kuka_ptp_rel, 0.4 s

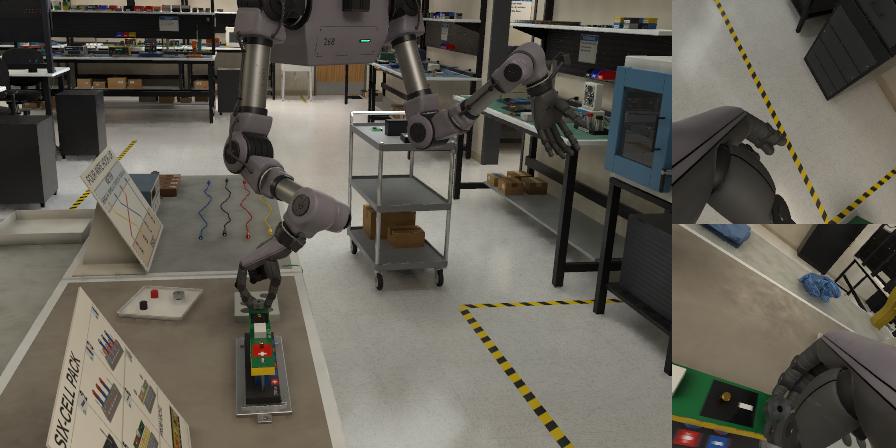R joints 0 13 81 -11 -110 139, 298 -449 106, 0 0 -100, -80 -60 0, 19, tips 15 29 124, 22 64 126, 5 62 125, -12 42 56, -28 40 51. L joints 17 0 114 -20 -106 141, 526 349 388, 81 -4 -58, 45 -61 66, 96, tips 15 12 123, 26 -105 124, 5 -106 125, -16 -106 122, -40 -102 103. Torso joints 766. Base. Camera 1371 -1273 672, -69 67 -29, 69 72 2

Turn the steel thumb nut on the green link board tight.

R: PTP_REL {A1 -1.46, A2 -0.54, A3 1.63, A4 -3.01, A5 2.18, A6 -5.36}
R: GRIP(20.3)
R: SET_thumb({thumb_x -3.3, thumb_y -18.7, thumb_z 5.2})
R: SET_index({index_x 1.0, index_y 10.8, index_z 3.1})
R: SET_middle({middle_x 0.0, middle_y 6.4, middle_z 3.0})
R: SET_ring({ring_x -0.2, ring_y 0.5, ring_z -0.8})
L: PTP_REL {A1 0.00, A2 0.05, A3 0.00, A4 0.03, A5 -0.01, A6 0.01}
